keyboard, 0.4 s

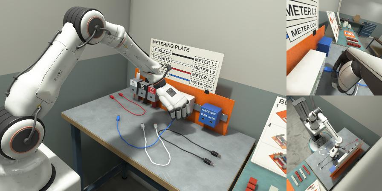R 226 524 915, 27 93 25, 67 0 -74, 0, tips 24 53 155, 26 78 158, 9 62 105, -14 57 94, -31 55 84. Base. Camera 596, 3 42 91, 100 -8 0

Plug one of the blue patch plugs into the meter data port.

> d3 w5 thumb 0 3 -1 index 1 -3 -1
